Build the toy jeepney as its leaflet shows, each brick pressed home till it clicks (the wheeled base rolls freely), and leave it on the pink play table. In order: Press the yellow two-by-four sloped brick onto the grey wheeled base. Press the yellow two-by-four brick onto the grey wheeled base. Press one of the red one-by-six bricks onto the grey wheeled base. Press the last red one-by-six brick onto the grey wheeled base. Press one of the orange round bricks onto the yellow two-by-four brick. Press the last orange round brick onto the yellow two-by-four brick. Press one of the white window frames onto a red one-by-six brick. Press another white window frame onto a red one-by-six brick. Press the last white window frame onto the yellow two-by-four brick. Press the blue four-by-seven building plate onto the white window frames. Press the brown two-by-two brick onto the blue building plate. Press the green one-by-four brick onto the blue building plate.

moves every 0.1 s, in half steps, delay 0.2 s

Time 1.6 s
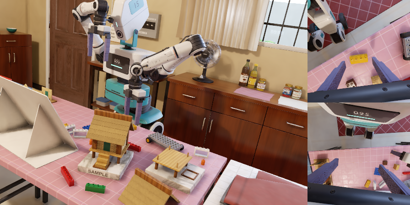C518 R430565611500600500575500434128e389510673 L486631568500600500563500422084e551526573

L500516500
L500530500
L500532498
L500528500
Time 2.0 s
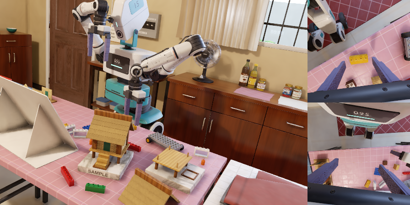C518 R430564611500600500575500434128e389510673 L486634568500600500563500422084e550527571

L500520500
L500514500
L500508500
hold
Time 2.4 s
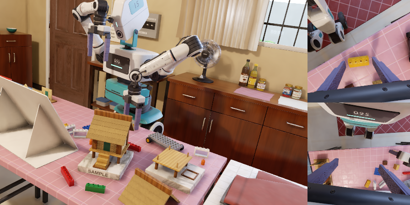C518 R430564611500600500575500434128e389510673 L486639568500600500563500422084e547528568

hold
hold
L500500500500502500460
L500500500500502500460
L500500500500500500460
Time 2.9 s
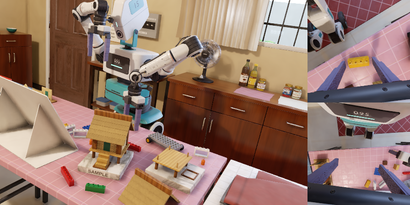C518 R430564611500600500575500434128e389510673 L486640568500600500563500422084e547528568

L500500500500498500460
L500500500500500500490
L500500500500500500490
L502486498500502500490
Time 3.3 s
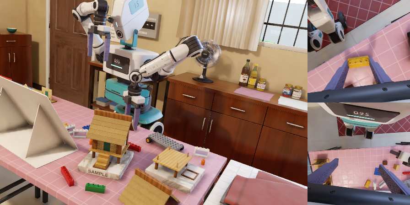C518 R430564611500600500575500434128e389510673 L486640568500600500563500422063e547528568

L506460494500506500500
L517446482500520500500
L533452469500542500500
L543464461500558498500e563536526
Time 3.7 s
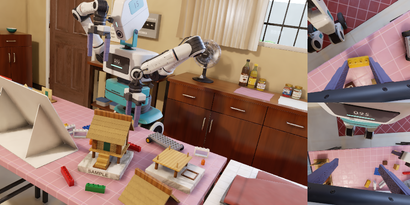C518 R430564611500600500575500434128e389510673 L488632566500600500557500418063e554529572

L543474459500564498500e549534521
L541482459498566498500e540532517
L541486461498566498500e534528517
L541490461498566498500e528522517
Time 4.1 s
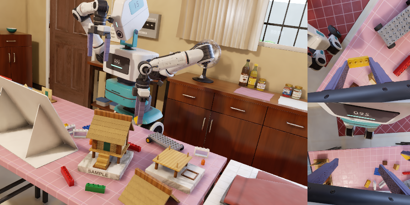C518 R430564611500600500575500434128e389510673 L497626558499600501513501401063e567538578

L541492461498566498500e524518517
L543494459498566498500e520514517
L547494457500566498500e518512517
L547498455500560498500e516508514
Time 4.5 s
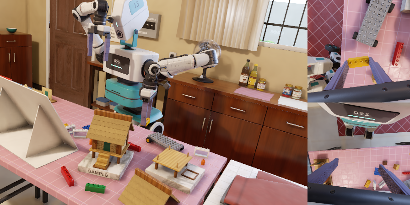C518 R430564611500600500575500434128e389510673 L506624549500600500463500407063e573542582

L549506455498550498500
L539516463498534500500
L523524479500516500500
L508522492
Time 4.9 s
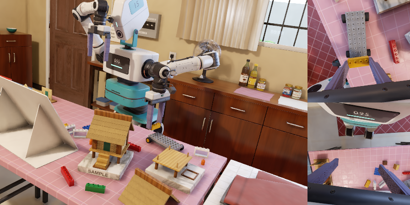C518 R430564611500600500575500434128e389510673 L516625540500600500431500427063e576544585

L502512498
L500502500
hold
hold
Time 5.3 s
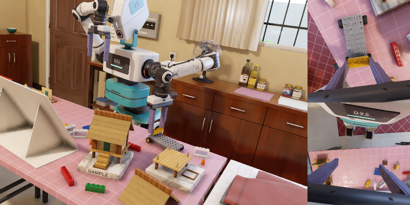C518 R430564611500600500575500434128e389510673 L518628539500600500430500429063e576545584

L510494490
L519490483
L514498486
L506508492
hold
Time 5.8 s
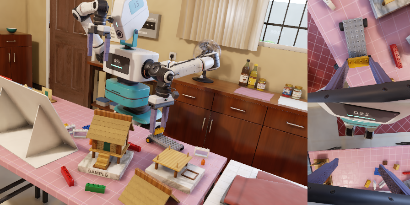C518 R430564611500600500575500434128e389510673 L520627537500600500430500429063e576545585

hold
hold
L492494512
L481492519
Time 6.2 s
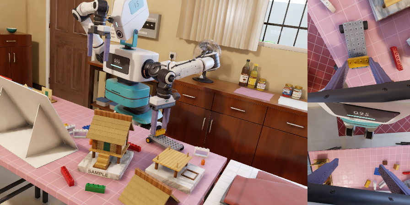C518 R430564611500600500575500434128e389510673 L520628536500600500430500429063e576545584

L486498514
L494508506
L498508502
hold
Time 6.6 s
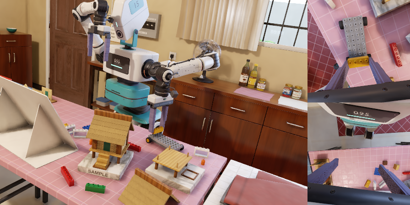C518 R430564611500600500575500434128e389510673 L518627539501600500430500429063e576545584

hold
L500504500
L500508500
L500506500498500500500
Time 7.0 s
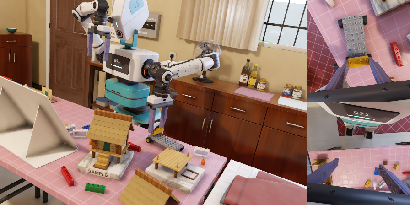C518 R430564611500600500575500434128e389510673 L518628539500600500430500429063e576545584

L500504500
L500504500
hold
L500502500
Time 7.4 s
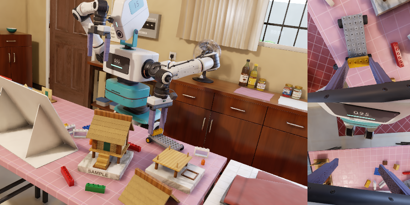C518 R430564611500600500575500434128e389510673 L518630539500600499430500429063e576545584

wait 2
L500502500
hold
L500504500
L500504500
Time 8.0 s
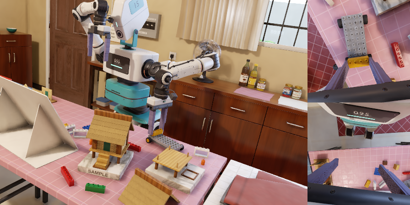C518 R430564611500600500575500434128e389510673 L518630539500600499430500429063e576545584

L500504500
L500506500
L500512502502500500500
L500518504504500500500
